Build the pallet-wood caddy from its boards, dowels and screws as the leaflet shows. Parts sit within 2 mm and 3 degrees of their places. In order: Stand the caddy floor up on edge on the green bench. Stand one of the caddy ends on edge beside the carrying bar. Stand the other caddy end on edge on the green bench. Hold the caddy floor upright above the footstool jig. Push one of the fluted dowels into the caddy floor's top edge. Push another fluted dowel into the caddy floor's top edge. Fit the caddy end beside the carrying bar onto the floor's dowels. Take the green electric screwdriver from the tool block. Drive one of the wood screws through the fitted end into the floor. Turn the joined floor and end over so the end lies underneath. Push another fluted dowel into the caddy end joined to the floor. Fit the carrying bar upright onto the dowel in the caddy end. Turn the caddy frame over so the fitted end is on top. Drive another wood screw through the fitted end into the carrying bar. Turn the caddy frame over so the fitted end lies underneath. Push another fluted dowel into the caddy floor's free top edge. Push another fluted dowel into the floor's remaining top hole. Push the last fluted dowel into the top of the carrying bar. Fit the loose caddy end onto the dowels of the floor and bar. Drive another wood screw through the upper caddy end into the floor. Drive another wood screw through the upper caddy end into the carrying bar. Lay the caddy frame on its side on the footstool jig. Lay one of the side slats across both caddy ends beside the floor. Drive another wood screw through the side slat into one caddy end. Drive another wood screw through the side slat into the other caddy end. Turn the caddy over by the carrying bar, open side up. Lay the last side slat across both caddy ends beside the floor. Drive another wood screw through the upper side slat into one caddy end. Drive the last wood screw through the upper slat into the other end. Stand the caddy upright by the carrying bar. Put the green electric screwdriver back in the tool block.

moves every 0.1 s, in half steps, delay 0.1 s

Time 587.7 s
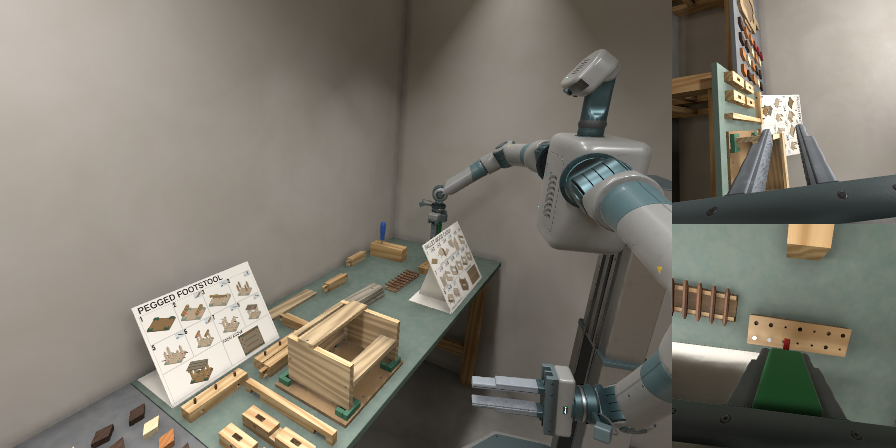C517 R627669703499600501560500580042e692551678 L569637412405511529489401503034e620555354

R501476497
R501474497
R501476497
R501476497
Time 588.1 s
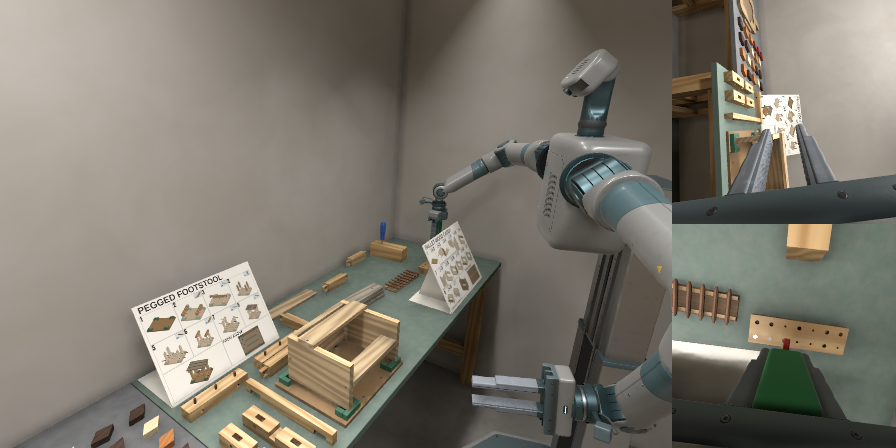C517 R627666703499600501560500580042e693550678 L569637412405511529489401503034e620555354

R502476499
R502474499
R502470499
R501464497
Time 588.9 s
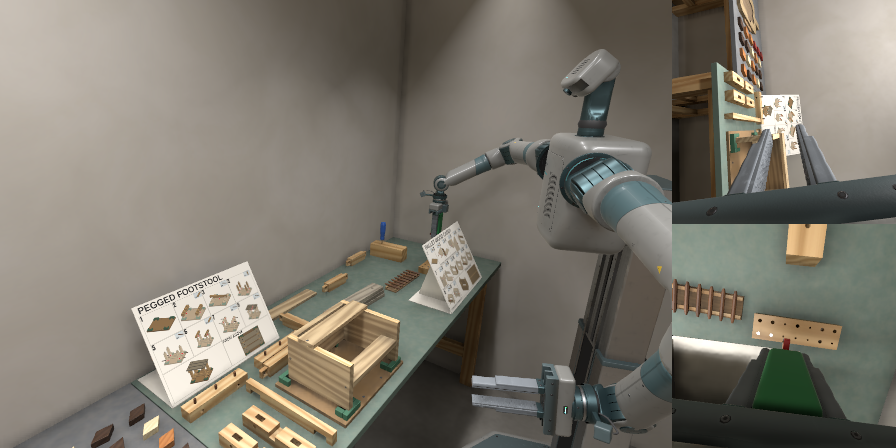C517 R627656703499600501560500580042e698547678 L569637412405511529489401503034e620555354

hold
hold
hold
R489492491498500501500
R474490483
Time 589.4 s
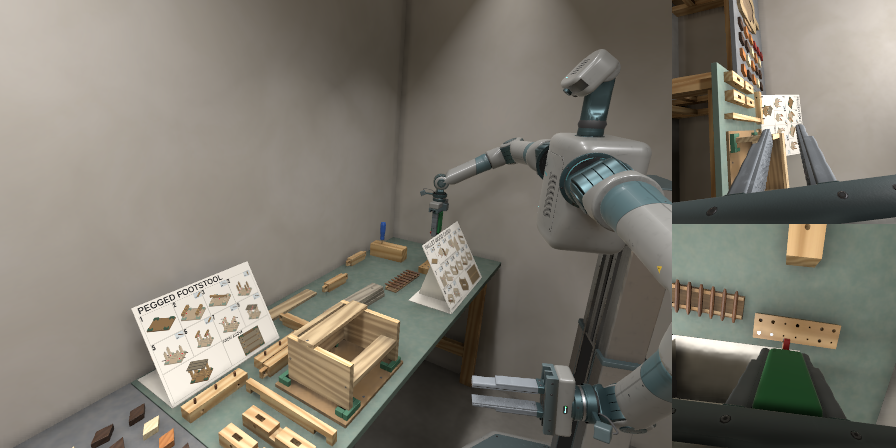C517 R627655703499600500560500580042e698547678 L569637412405511529489401503034e620555354

R447484466497502499500
R426480452495502497500
R410474441495504497500e427502507
R404472434495502497500e420498505
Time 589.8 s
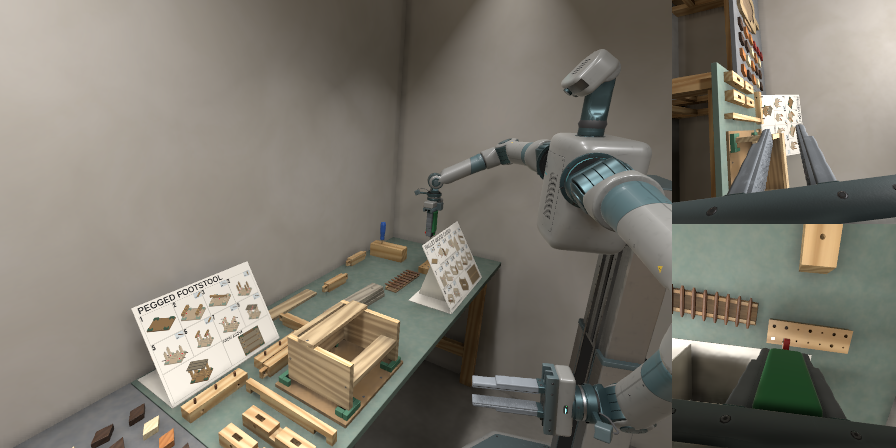C517 R616653696500600498561502579042e690548678 L569637412405511529489401503034e620555354

R402470428495502497500
R405470425495502497500
R406468423
R409468420496502499500
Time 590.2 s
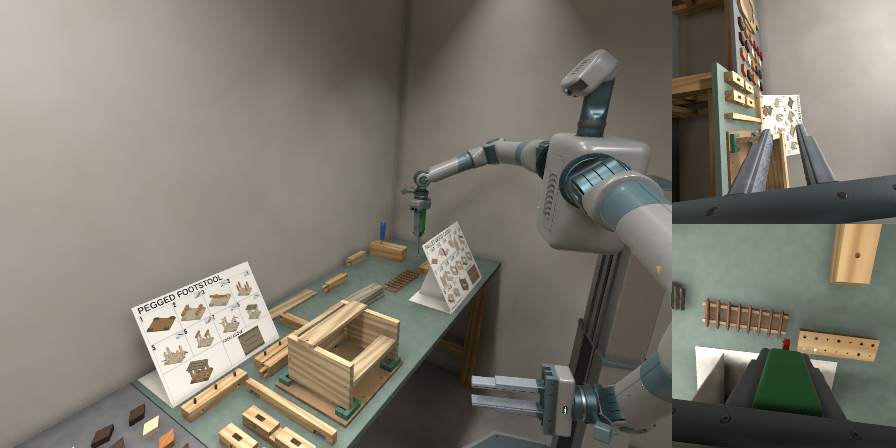C517 R599648683502600495563502578042e675548678 L569637412405511529489401503034e620555354

R410466415
R411466411497500499500e414496487
R412466408497500499500e411492484
R415466405e408488481
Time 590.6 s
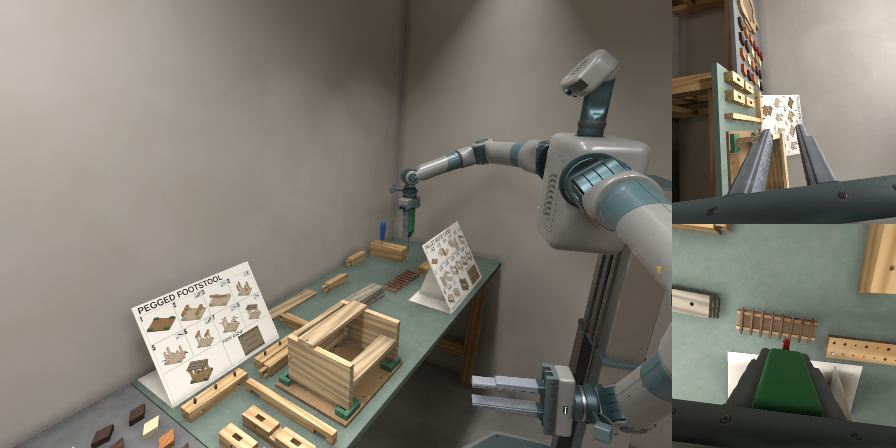C517 R585644670503600494563503578042e665548677 L569637412405511529489401503034e620555354

R419468402
R420466401
R424466398
R426466398501500502500
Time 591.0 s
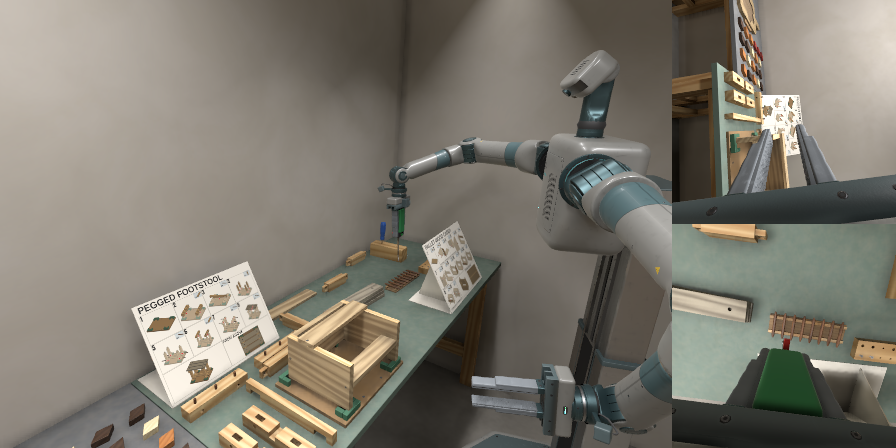C517 R568638651503600493563503578042e646546672 L569637412405511529489401503034e620555354

R427468395501498504500e411490463
R428468393e414486460
R432468392501498504500
R434466391501498504500
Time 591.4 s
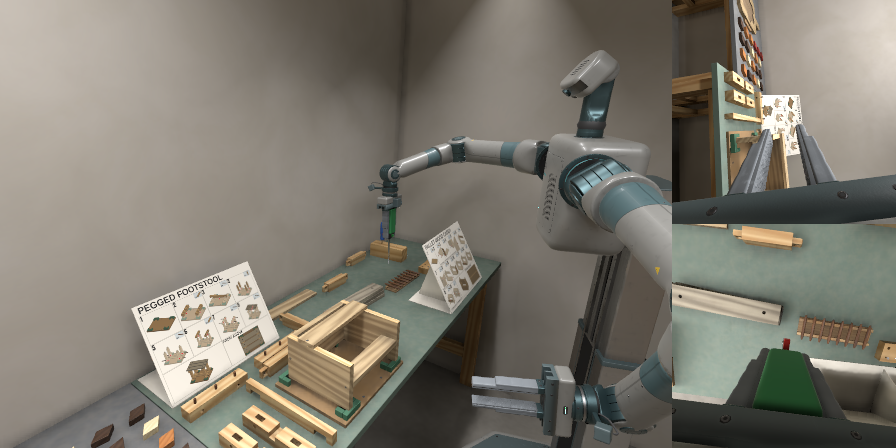C517 R555633633502600494562503578042e631544666 L569637412405511529489401503034e620555354

R436468390501498504500
R440468389501498504500
R441470388501498504500e415486439
R444468390501498504500e416482434
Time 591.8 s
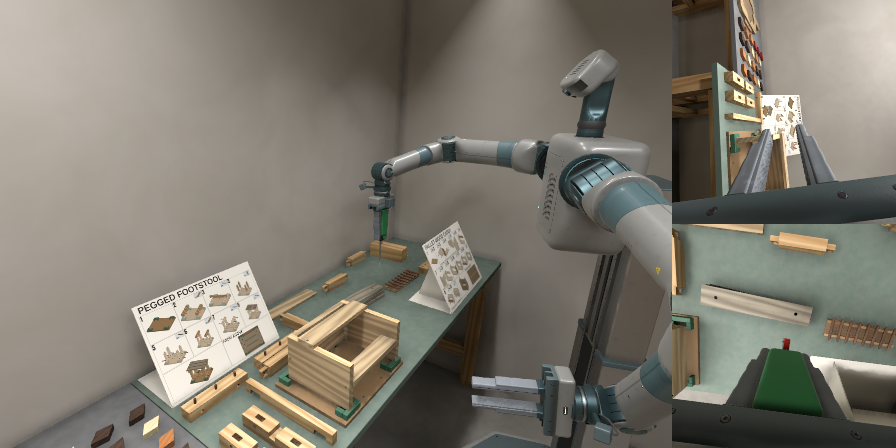C517 R544628613500600495561504579042e617543656 L569637411405511529489401503034e620555354

R448470389503498503500
R452470389
R452470389
R455470391501498504500
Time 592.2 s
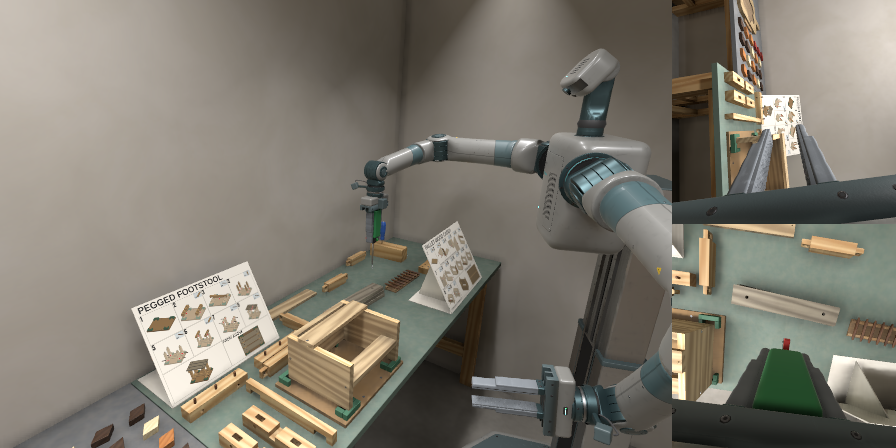C517 R536624596499600497561503579042e607541647 L568637411405511529489401503034e621555354

R459470391e429486416
R462470393e435484416
R463470390501500502500e438486411
R466470387e441490407
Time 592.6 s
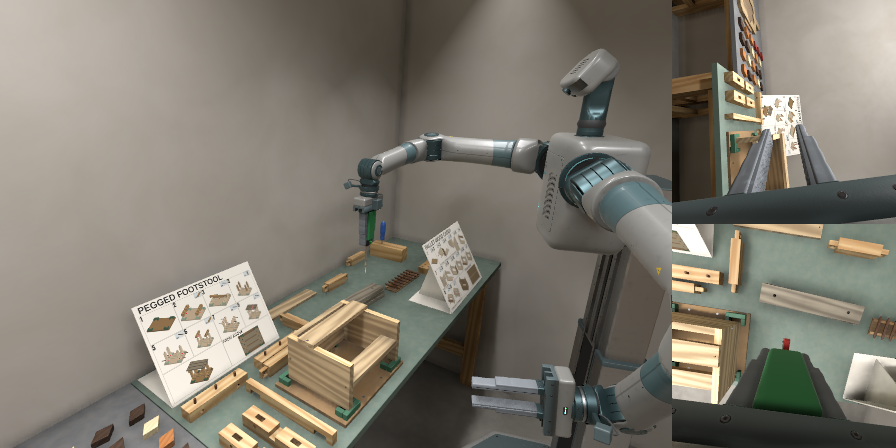C517 R528619577498600498560503580042e596539634 L568637411405511529489401503034e621555354

R469470384503500501500e443486399
R473468383e449488399
R478470383e452490396
R481470387500502500500e459490398
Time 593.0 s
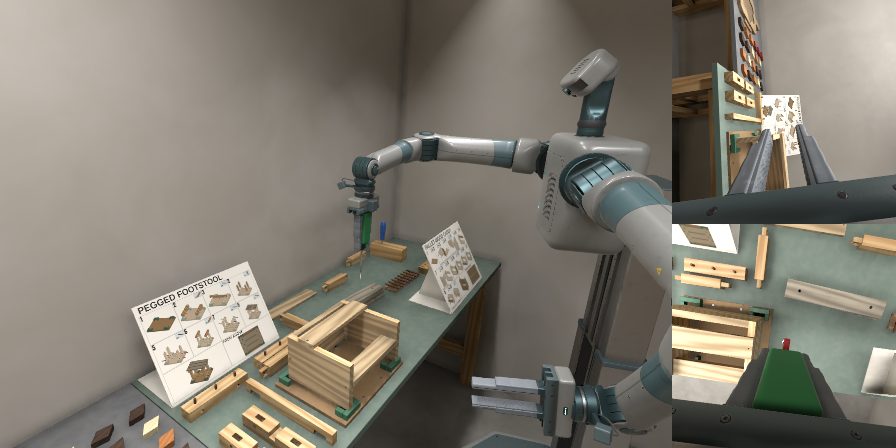C517 R521614554498600499560501580042e584536613 L568637411405511529489401503034e620555354

R487478393e465494402
R492488404e468500407
R498508429500500500500
R501524456
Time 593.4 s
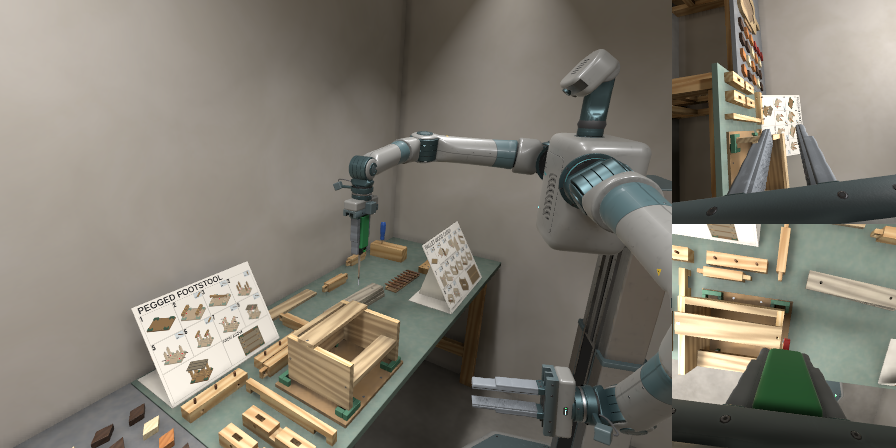C517 R519612536499600500561501580042e579535598 L569637411405511529489401503034e620555354

R502532480
R503526495
R503514501
hold
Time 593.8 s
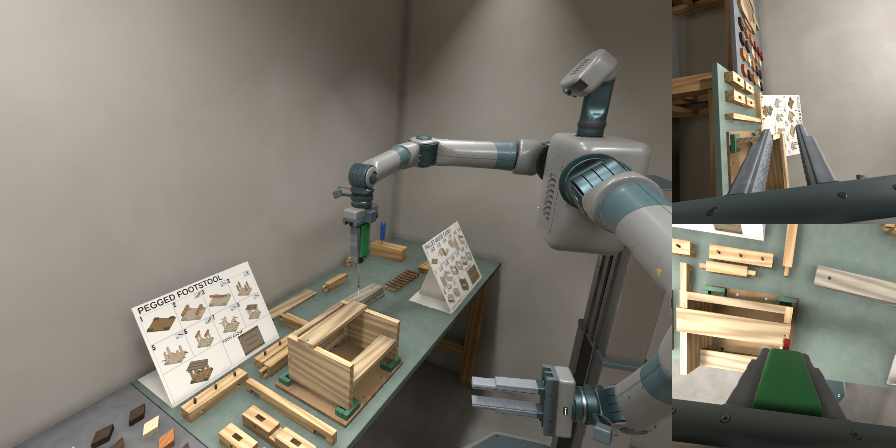C517 R519617534499600500561501580042e578538595 L568637411405511529489401503034e620555354

hold
hold
hold
hold
R505496503
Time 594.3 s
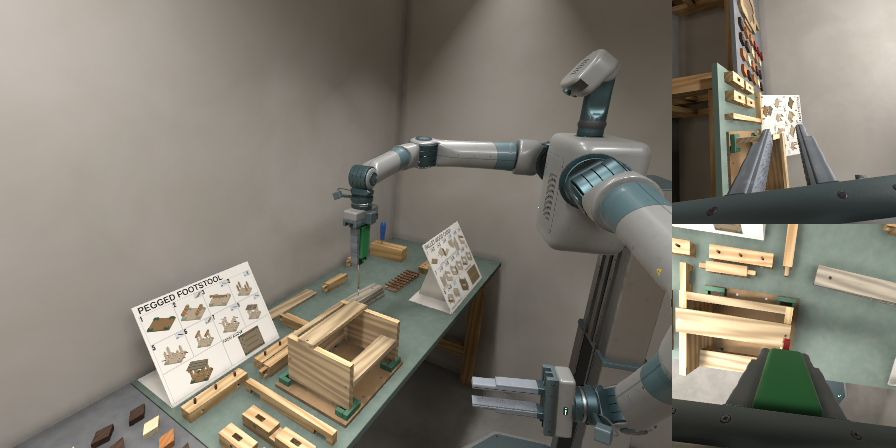C517 R519618534499600500561501580042e578539595 L569637411405511529489401503034e620555354

R506496505
R506496505
hold
hold
hold
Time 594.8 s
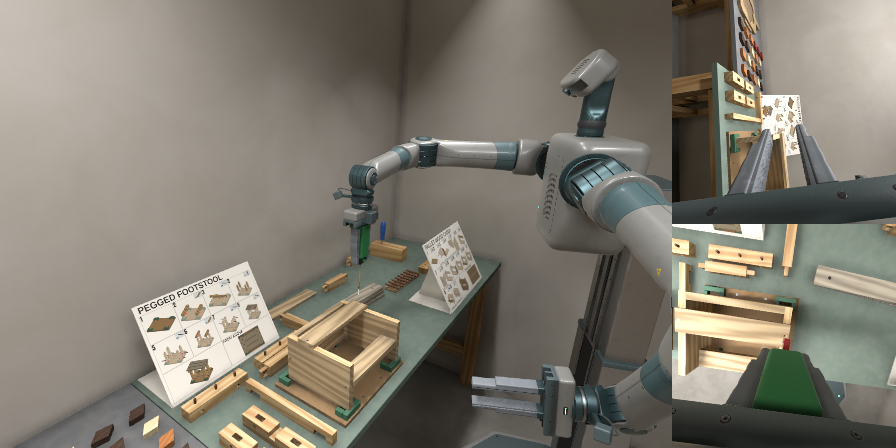C517 R519618534499600500561501580042e578539596 L569637411405511529489401503034e620555354

R503500503
R505506503
R506516505
R506522505
R506526505
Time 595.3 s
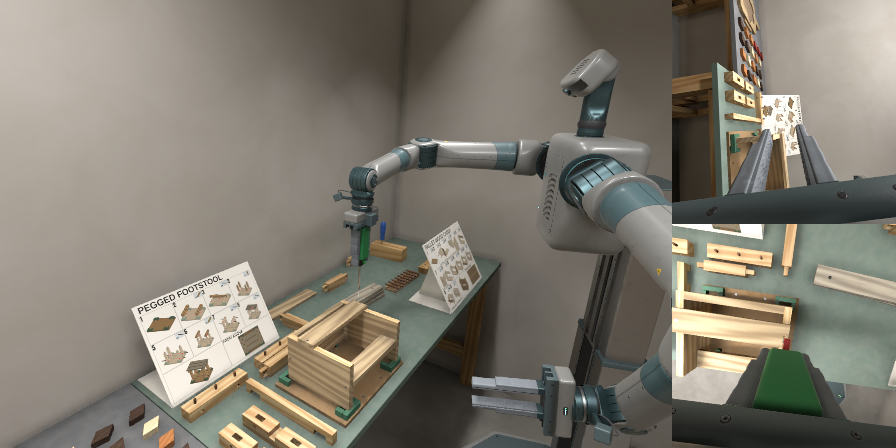C517 R519621534499600500561501580042e578541596 L569637411405511529489401503034e620555354

R505524503
R505520503
R505516503
R504512501
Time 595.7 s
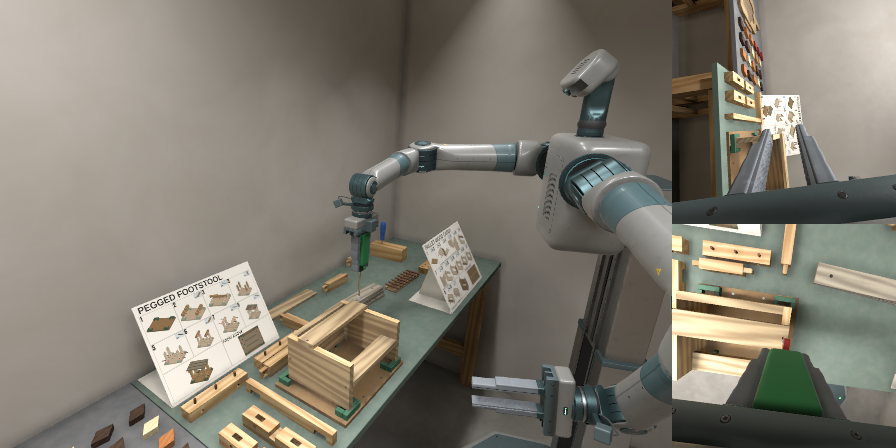C517 R520625535499600500561501580042e579544596 L568637411405511529489401503034e620555354

R503510501
R503510501
R503512501
R504510501
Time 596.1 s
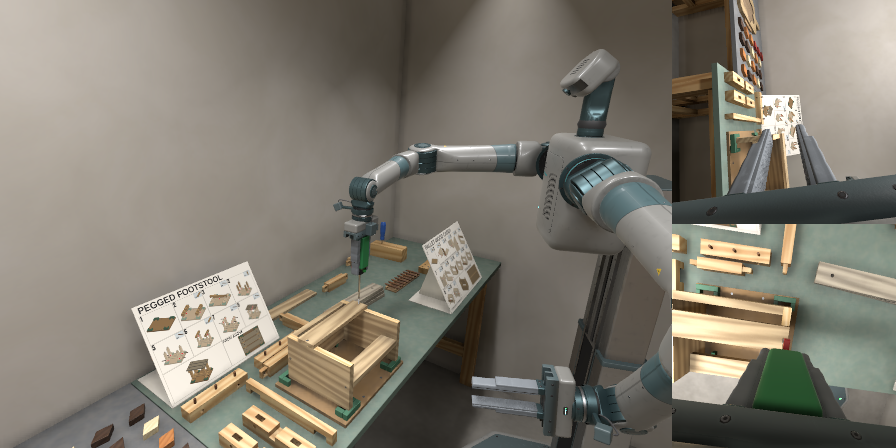C517 R519628535499600500561501580042e579545596 L569637411405511529489401503034e620555354

R504506501
hold
hold
R503502501
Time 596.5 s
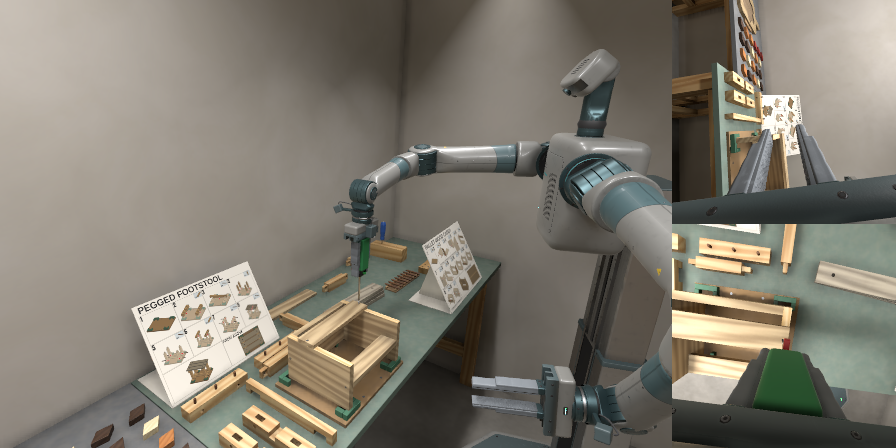C517 R520629535499600500561501580042e579546596 L569637411405511529489401503034e620555354

R503506501
R503512501
R503516503
R504518501
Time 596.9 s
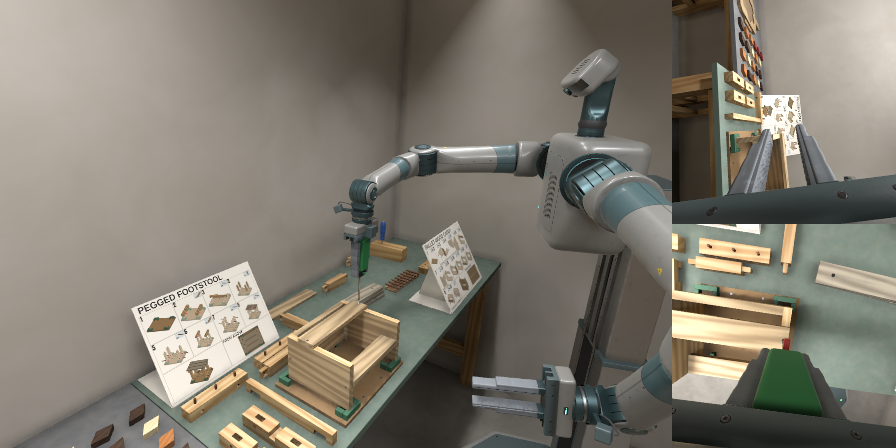C517 R519629535498600500560501580042e578546596 L569637411405511529489401503034e620555354

R503520503
R503522503
hold
hold
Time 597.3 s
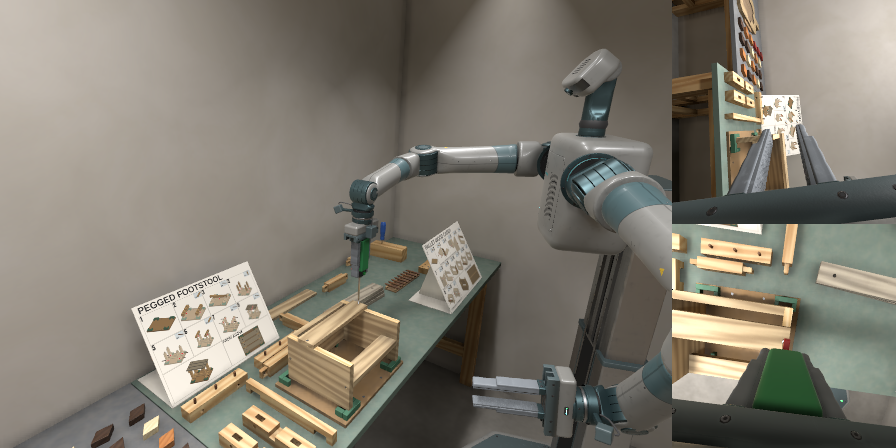C517 R519630534498600499560502580042e578547595 L569637411405511529489401503034e620555354

R505522503
hold
hold
hold
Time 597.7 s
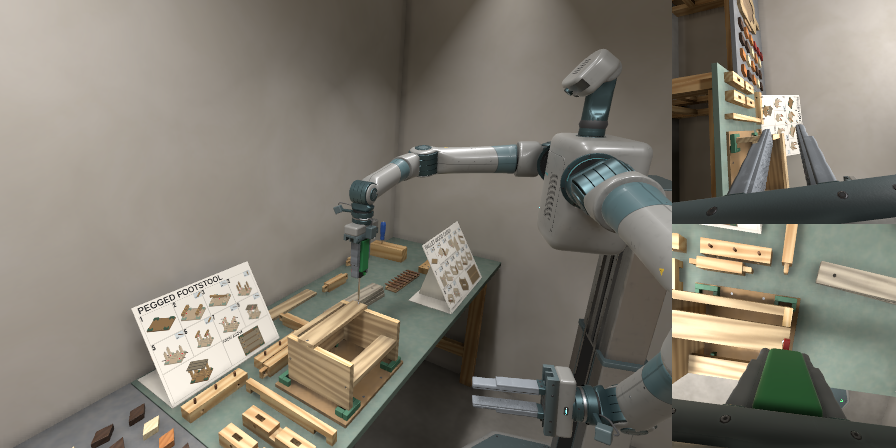C517 R519630534498600500560501580042e578547595 L569637411405511529489401503034e620555354

R505520503
R505522503
hold
hold
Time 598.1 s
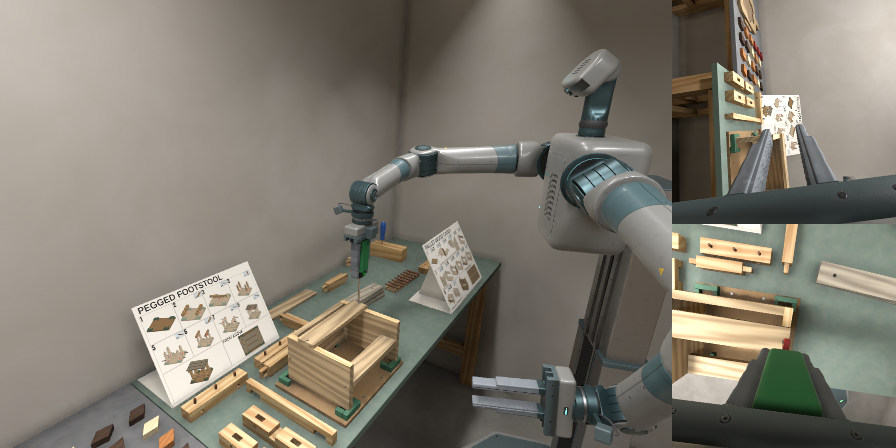C517 R519630534498600500560501580042e578547595 L569637411405511529489401503034e620555354

hold
R503520503501502497500
R503522503
hold
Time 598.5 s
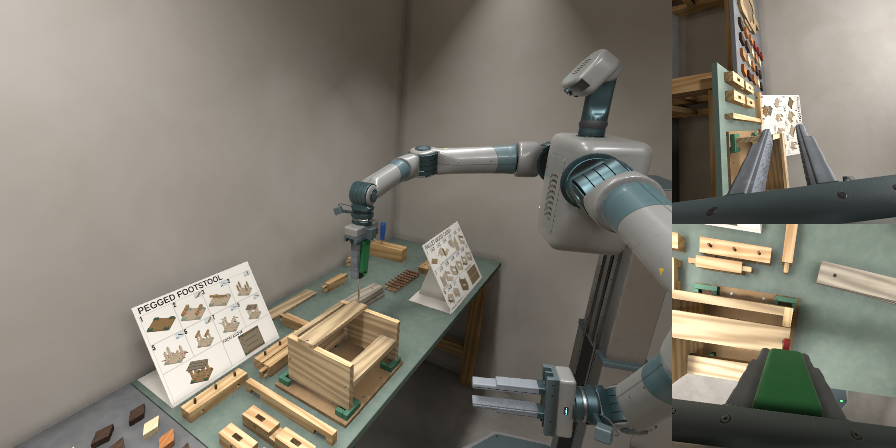C517 R519631534499600500560501580042e578547595 L569637411405511529489401503034e620555354

R506520505
R506520505
R506522505
hold
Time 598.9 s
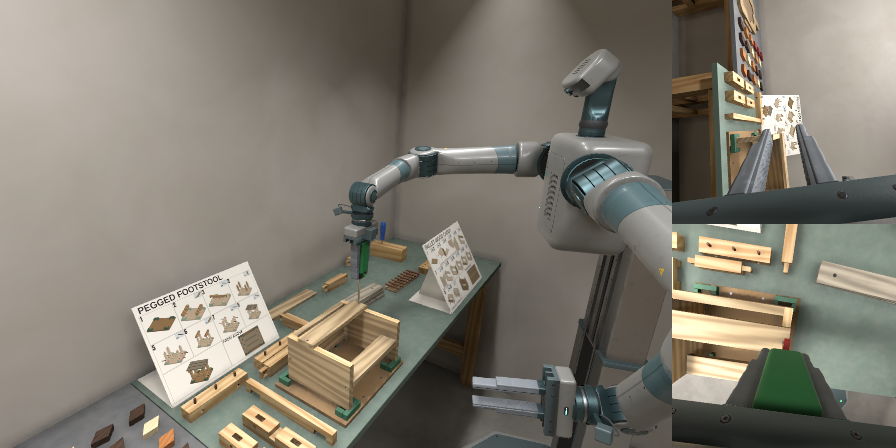C517 R519631534499600500560501580042e578548595 L569637411405511529489401503034e620555354

hold
R506522505
hold
R506522505
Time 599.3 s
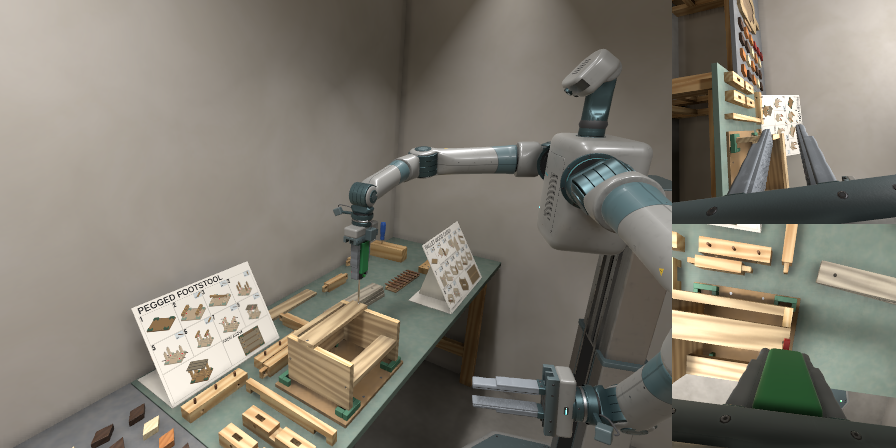C517 R519631534498600500560501580042e578548595 L569637411405511529489401503034e620555354

hold
R506522505
hold
R506522505
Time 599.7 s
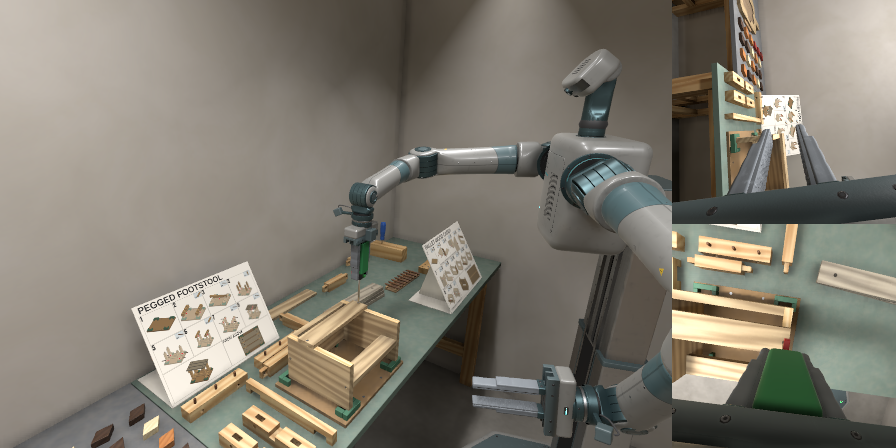C517 R519632534498600500560501580042e578548595 L569637411405511529489401503034e620555354

hold
R506522505
R506522505
R506522505
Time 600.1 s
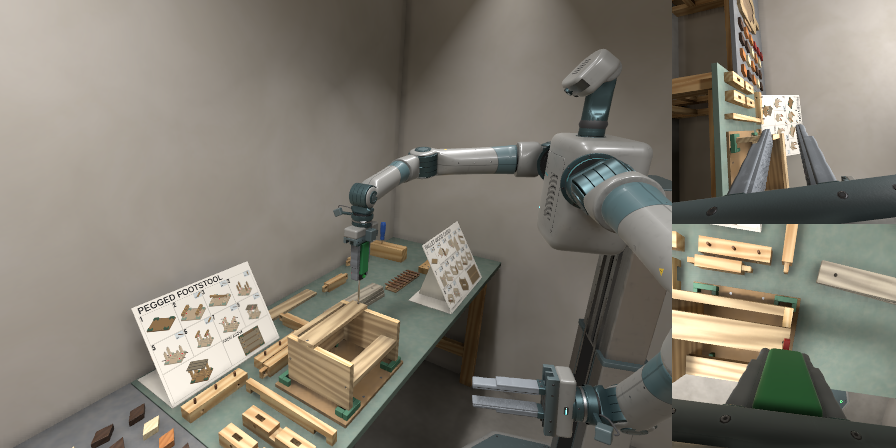C517 R519632534498600500560501580042e578548595 L569637411405511529489401503034e620555354

R506522505
R506524505
hold
hold
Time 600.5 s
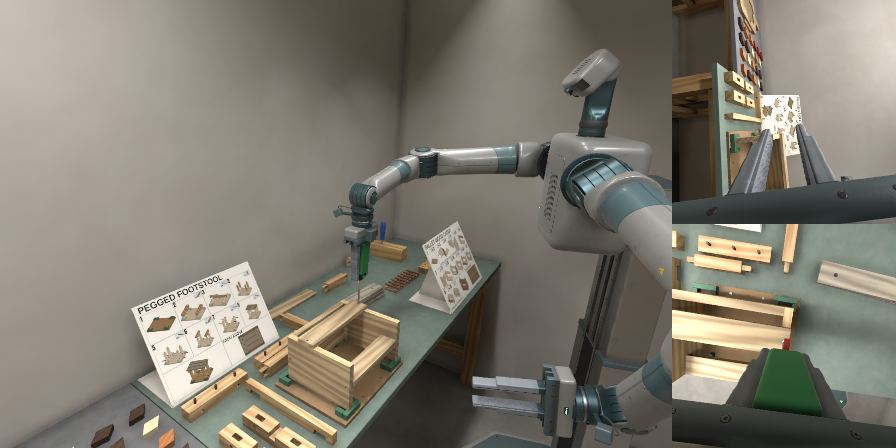C517 R519632534498600500560501580042e578549595 L569637411405511529489401503034e620555354

hold
hold
hold
R506522505
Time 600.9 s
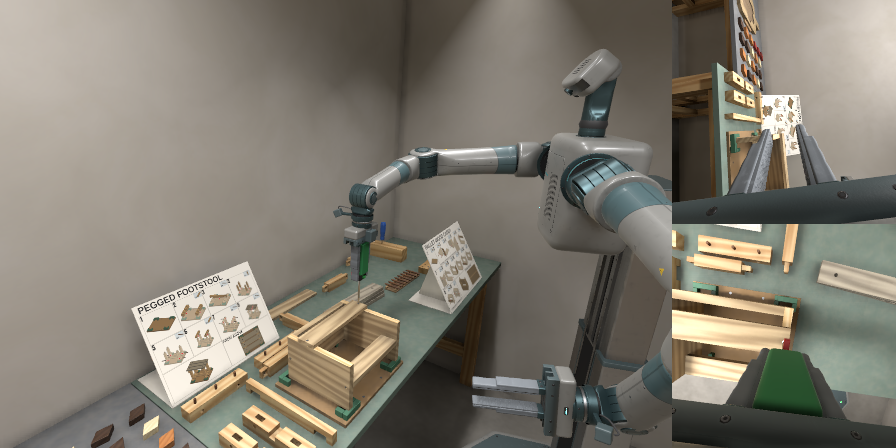C517 R519633534498600500560501580042e578549595 L569637411405511529489401503034e620555354

hold
hold
hold
R506522505
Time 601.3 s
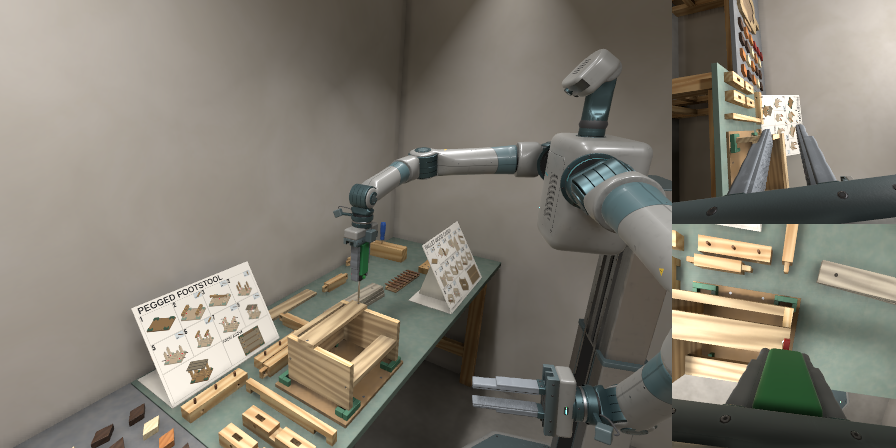C517 R519633534498600500560501580042e578549595 L569637411405511529489401503034e620555354

hold
R506524505
hold
hold
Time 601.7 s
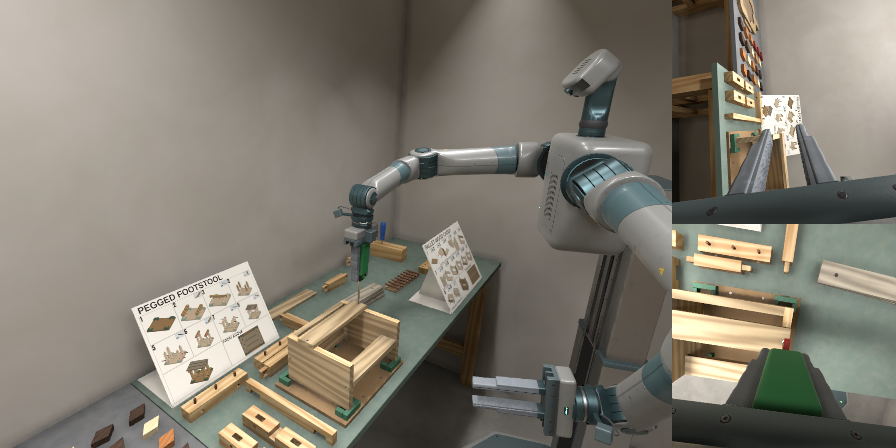C517 R519633534498600500560501580042e578549595 L569637411405511529489401503034e620555354

hold
hold
hold
hold
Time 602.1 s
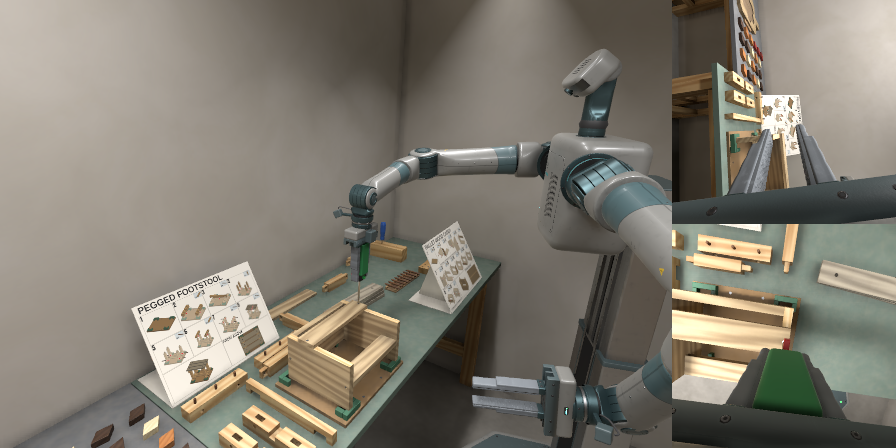C517 R519633534498600500559501580042e578549595 L569637411405511529489401503034e620555354

R506524505
hold
hold
R506520505 L511508494501500496519
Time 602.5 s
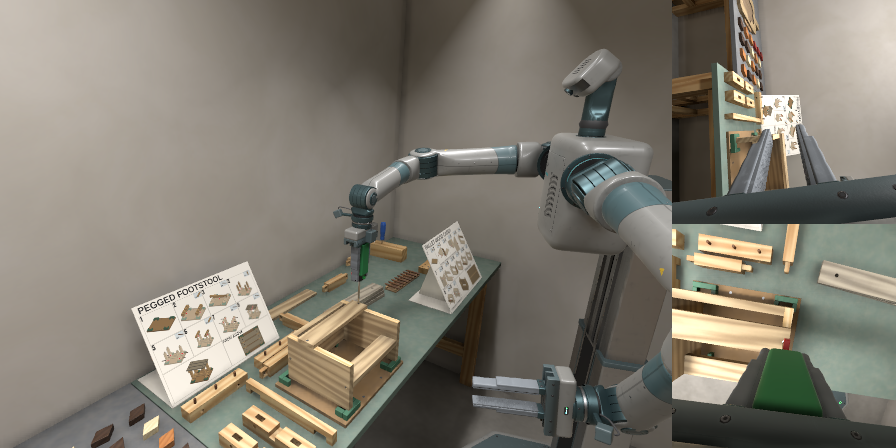C517 R519633534498600500559501581042e578549595 L569637411405511529489401503034e620555354

R506514505 L523520486503498489500
R506504505501506497500 L544538473503496478500
R506490505501506497500 L564552463505494469500
R506470506501506497500 L582560453505492463500
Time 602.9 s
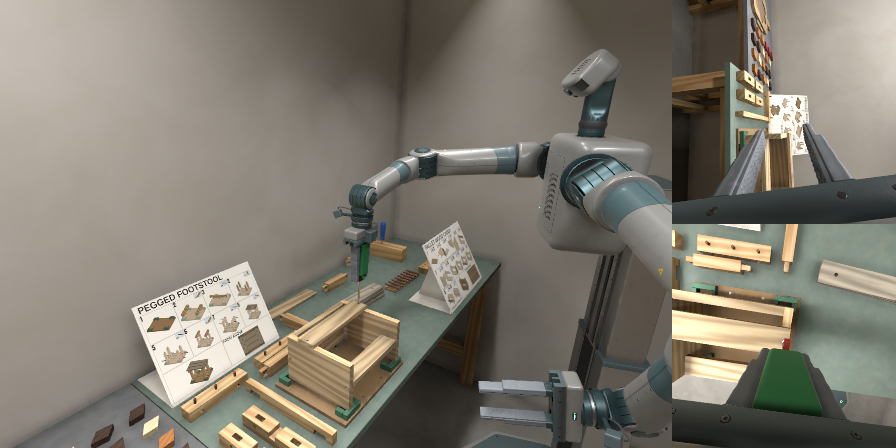C517 R519633534499600500560501580042e579549595 L575643407406521528479402501053e620554354

R507448508 L592560448506492458500
R502426518 L602556445506490458500
R492412528 L608552438506488458500
R484406547e506446519 L612546435505484456500
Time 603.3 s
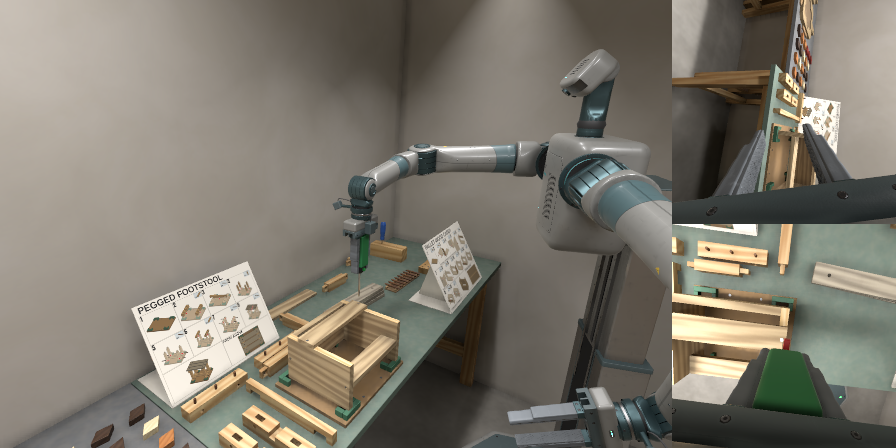C517 R519625536500600500562500579042e579545596 L589652399412540524458409496053e620552354

R477402560e507442521 L613540433503484457500
R472402570 L617532431503482457500
R472404572 L618524429501480458500
R472406572 L618512429500480460500
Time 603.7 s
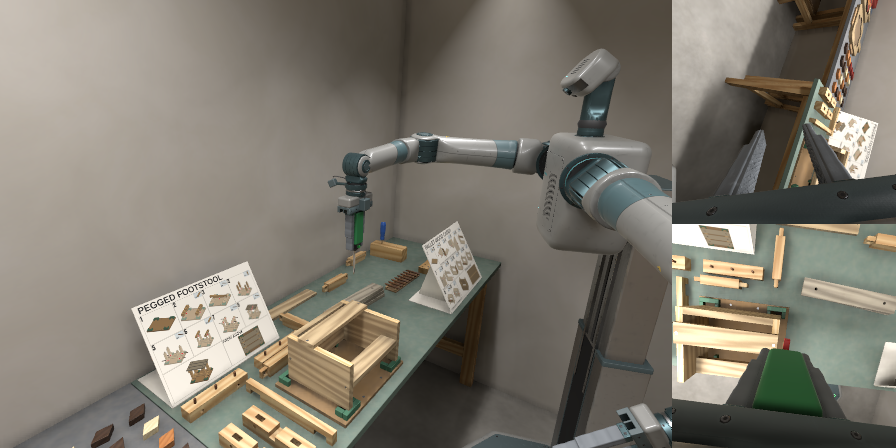C517 R515608546500600500562500579042e580536601 L609659387423561518437423488053e619549354

R476412564 L616504430499478463500
R481428552 L616496430497478463500
R489448537 L615490428497478463500
R495470523 L615480428495478464500
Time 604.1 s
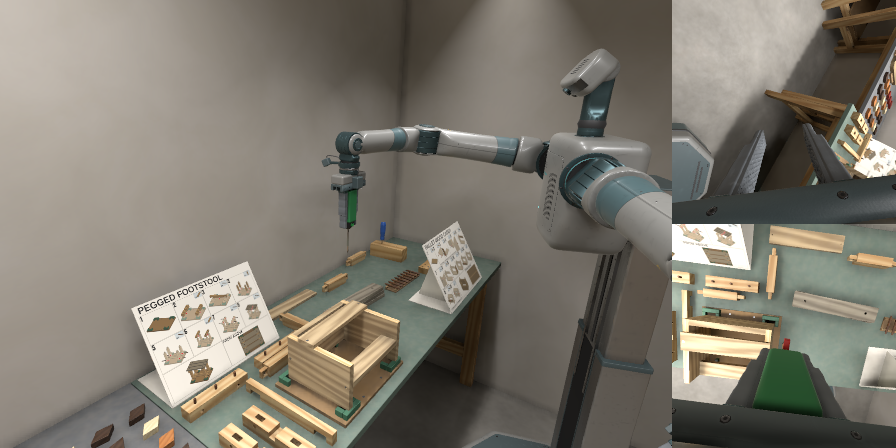C517 R510594557500600500562500579042e582528604 L631660373439579507422442479053e617545354

L614472428493476464500
L611464427492474467500
L609456428492474467500
L609448428490474468500
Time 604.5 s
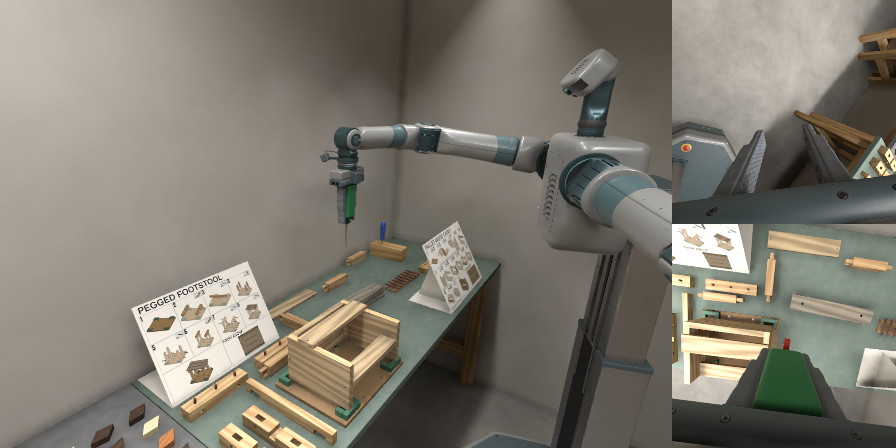C517 R509592558500600500562500579042e582527604 L650654360457590496415458468053e614542355

L607440428488474468500
L603432429486474469500
L600426431485474471500
L594418432483474472500
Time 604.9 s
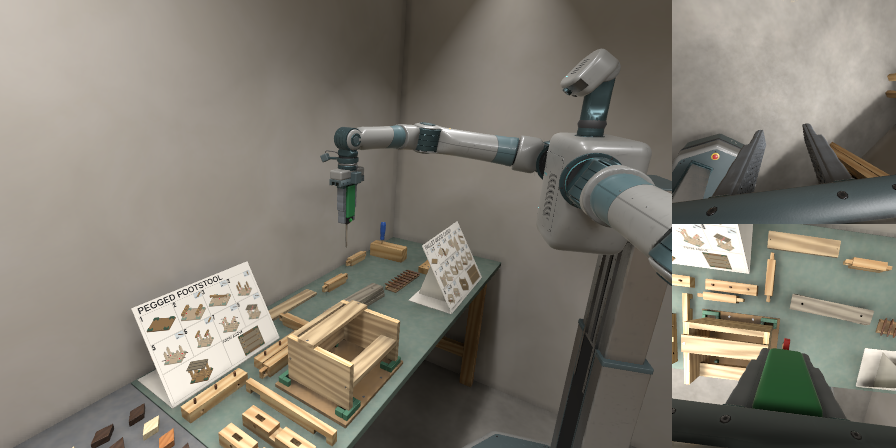C517 R509592558500600500562500579042e582527604 L668643348476596484414471457053e611539356

L588414434481474474500
L583408438481474474500
L577404440479474475500
L572400442479476475500
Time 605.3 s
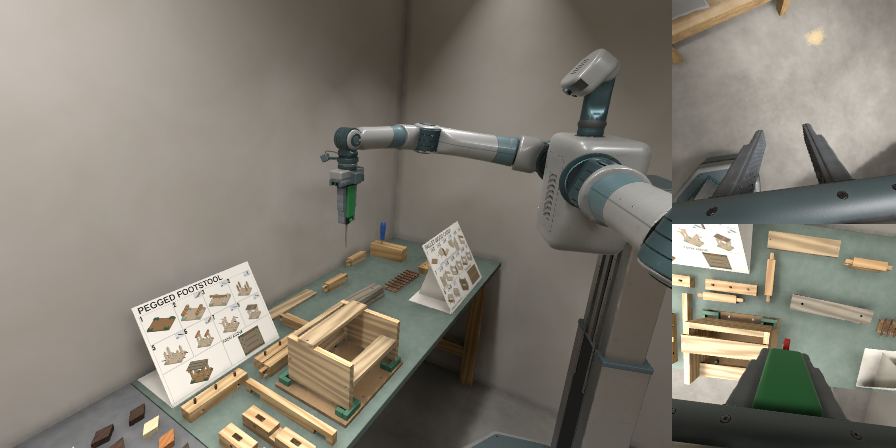C517 R509592558500600500562500579042e582527604 L683627336495596471418479447053e607537358

L567396445478476478500
L561390447476478478500
L555386449475478481500
L549380451473478481500
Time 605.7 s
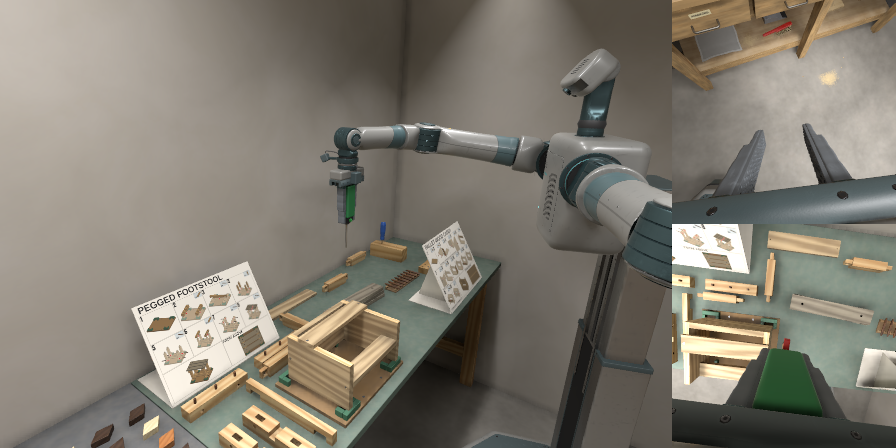C517 R509592558500600500562500579042e582527604 L693609327512591459423482438053e603536360

L544378453473478481500
L536374455471480482500
L531372459471480482500e462504518
L523368461469482482500e462502520
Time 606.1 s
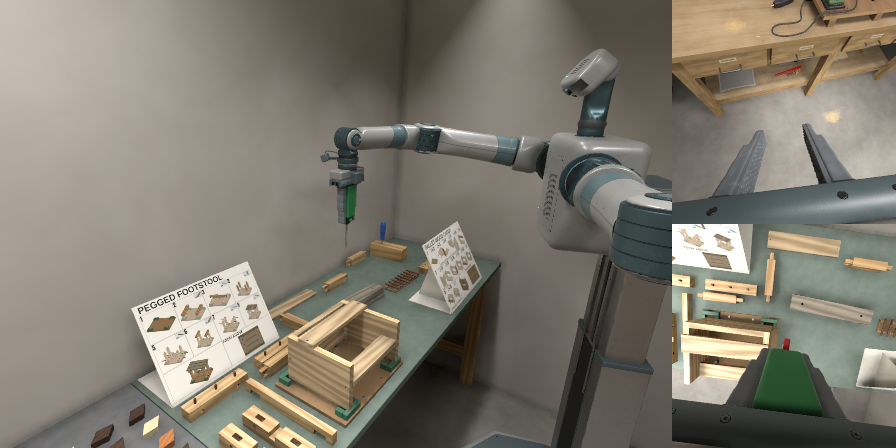C517 R509592558500600500562500579042e582527604 L699587319527581448430480432053e598535362

L518366463467482483500
L511364467468484485500
L504362472466484486500
L497362476466486486500
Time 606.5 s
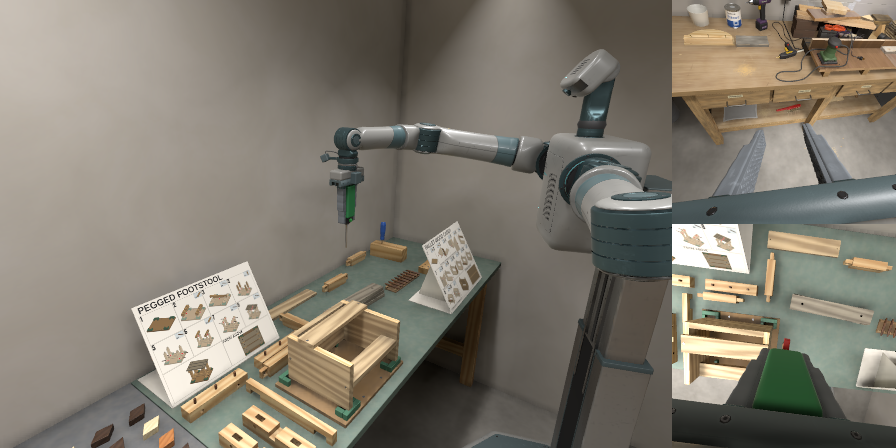C517 R509592558500600500562500579042e582527604 L701567313539569439434474429053e594535364

L488362476464488486500
L481362481464488486500
L474362485463490489500
L467362488463492489500
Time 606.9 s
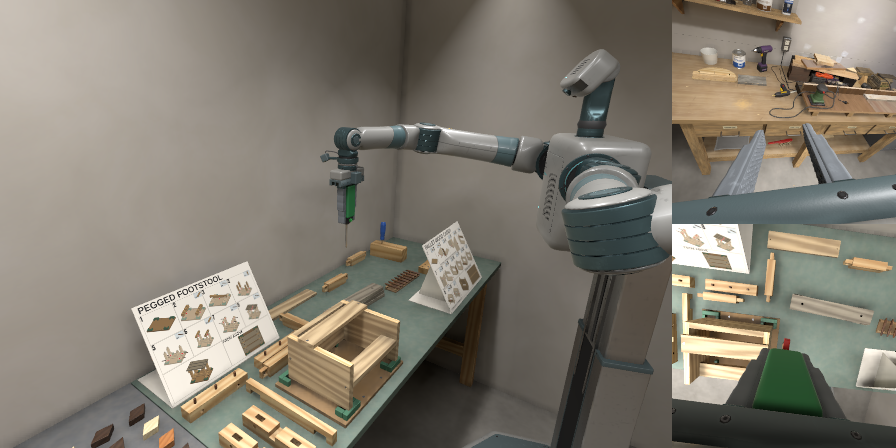C517 R509592558500600500562500579042e582527604 L698543309549551430437465431053e588535368

L460364492463494489500
L455366496463494489500e453512536
L447368498461496489500e455514537
Re498496492 L442374502462498491500e456516539
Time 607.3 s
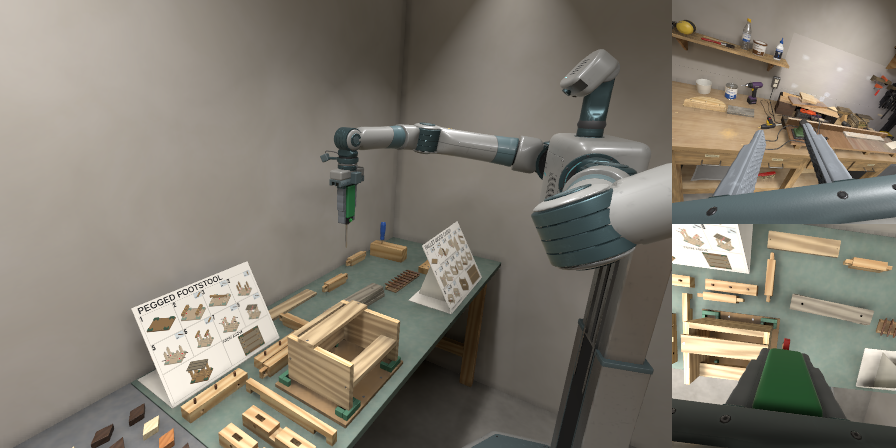C517 R509592558500600500562500579042e582527604 L691519308555531423437454437053e581535373

L437378505463500491500e456514539
L432382509463502491500e455514542
L428388512463504491500e456522541
L423392516464506493500
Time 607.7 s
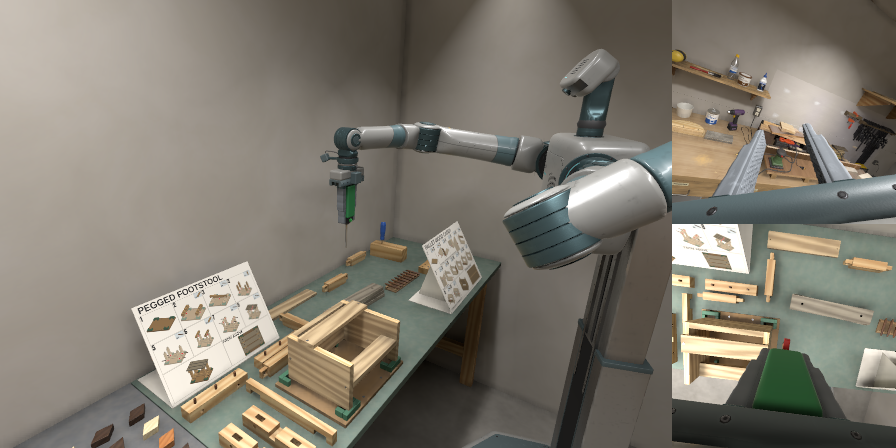C517 R509592558500600500562500579042e582527604 L678498308556510418434445448053e574537379

L418396520464506493500
L411398522464508493500
L405404526464508493500
L402408529464510493500
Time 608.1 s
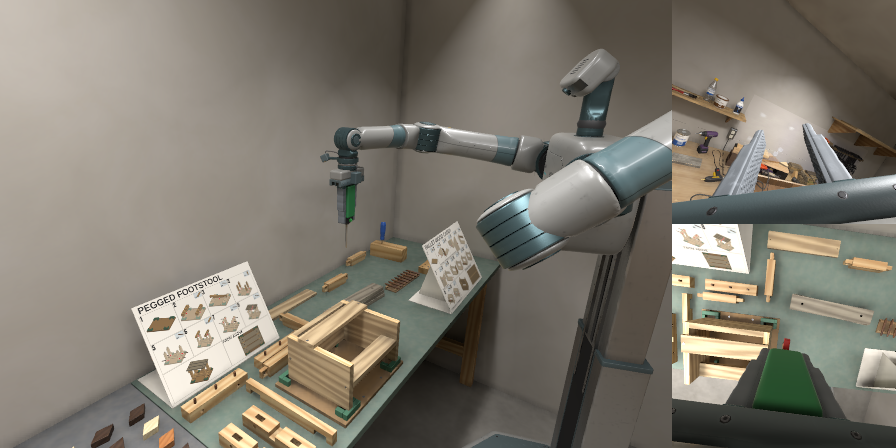C517 R509592558500600500562500579042e582527604 L661479312552487416429438465053e566542387

L398412530464512493500
L395418533466514492500
R504494501 L390424537467516494500e469546548
L387430540468516493500e473548546
